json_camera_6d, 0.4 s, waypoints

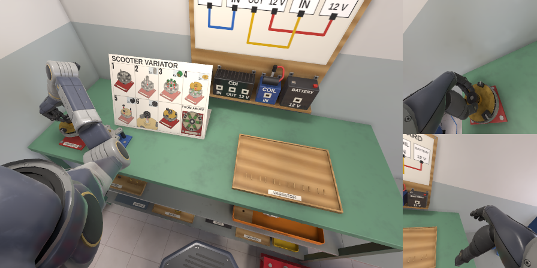R 484 112 285, 0 16 99, 69 -72 11, 96, tips 15 -12 123, 21 106 124, 4 106 125, -13 107 122, -28 104 102. L -530 -65 706, 0 62 79, 100 -2 1, 24, tips 16 -27 124, 24 -67 126, 6 -66 125, -10 -42 56, -22 -42 50. Base. Head 18 52. Camera 1423, 0 -62 -78
{"right": {"position": [0.484, 0.112, 0.285], "rotation": [-0.726, -0.678, 0.113, 0.688, -0.717, 0.113], "gripper": 0.096, "thumb": [0.015, -0.012, 0.123], "index": [0.021, 0.106, 0.124], "middle": [0.004, 0.106, 0.125], "ring": [-0.013, 0.107, 0.122], "little": [-0.028, 0.104, 0.102]}, "left": {"position": [-0.530, -0.065, 0.706], "rotation": [-0.020, -0.785, 0.619, 1.000, -0.016, 0.013], "gripper": 0.024, "thumb": [0.016, -0.027, 0.124], "index": [0.024, -0.067, 0.126], "middle": [0.006, -0.066, 0.125], "ring": [-0.010, -0.042, 0.056], "little": [-0.022, -0.042, 0.050]}, "base": [0.000, 0.000, 0.000], "head": [0.315, 0.900]}

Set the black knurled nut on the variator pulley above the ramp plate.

{"right": {"position": [0.484, 0.112, 0.284], "rotation": [-0.726, -0.679, 0.113, 0.688, -0.717, 0.113], "gripper": 0.096, "thumb": [0.015, -0.012, 0.123], "index": [0.021, 0.106, 0.124], "middle": [0.004, 0.106, 0.125], "ring": [-0.013, 0.107, 0.122], "little": [-0.028, 0.104, 0.102]}, "left": {"position": [-0.531, -0.065, 0.706], "rotation": [0.631, -0.607, 0.483, 0.775, 0.494, -0.393], "gripper": 0.009, "thumb": [0.018, -0.047, 0.118], "index": [0.022, -0.055, 0.122], "middle": [0.006, -0.057, 0.122], "ring": [-0.010, -0.043, 0.056], "little": [-0.022, -0.041, 0.051]}, "base": [0.000, 0.000, 0.000], "head": [0.313, 0.899]}
